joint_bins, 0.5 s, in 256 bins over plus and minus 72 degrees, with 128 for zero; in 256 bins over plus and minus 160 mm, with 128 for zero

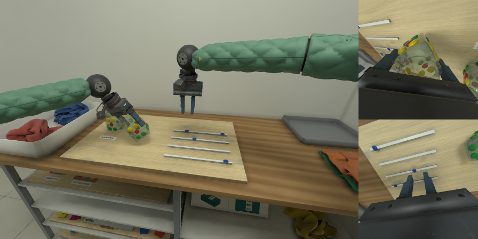R joints 113 8 -100 85 -68 86 -114, 752 193 993, 0 0 -100, -14 99 0, 27. L joints 110 80 -102 117 106 -65 20, 690 421 925, 31 -42 -86, 30 89 -33, 100. Torso joints 476. Camera 149 35 1265, 85 27 -45, 31 -95 0

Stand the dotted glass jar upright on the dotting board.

128 128 128 128 128 128 128 63 135 118 122 127 121 106 195 208 127
